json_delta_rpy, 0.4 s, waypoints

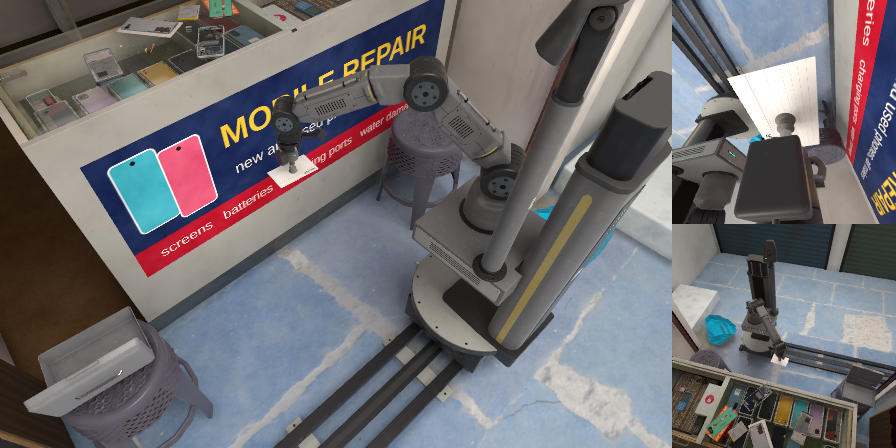R 492 371 723, 0 -1 -100, 100 -8 0, 0. Base. Camera -296 890 1638, 48 -41 -78, -66 -75 -1

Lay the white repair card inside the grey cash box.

{"arm": {"position": {"x": -1.1, "y": 8.5, "z": 2.0}, "rotation": {"roll": 0.1, "pitch": 0.0, "yaw": 0.0}}}
